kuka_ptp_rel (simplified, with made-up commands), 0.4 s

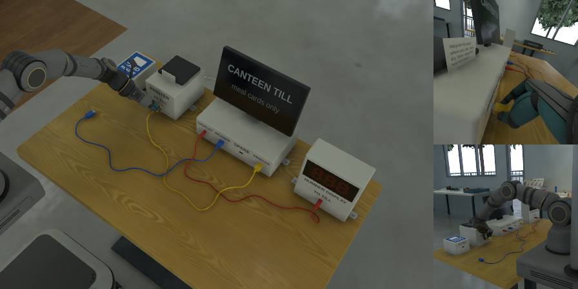R joints -2 65 -1 68 116 -52 -20, 635 -120 799, 48 -16 -86, -24 -97 5, 5, tips 8 27 103, 13 50 106, 5 38 52. Torso joints 534. Base. Camera -92 -829 1913, 51 32 -80, 57 -82 4

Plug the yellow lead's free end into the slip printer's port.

PTP_REL {A1 -1.93, A2 -7.96, A3 -7.04, A4 17.83, A5 -15.82, A6 18.76, A7 13.33}
GRIP(4.8)
SET_thumb({thumb_x -11.9, thumb_y -31.9, thumb_z 14.9})
SET_index({index_x -6.9, index_y 35.5, index_z 20.7})
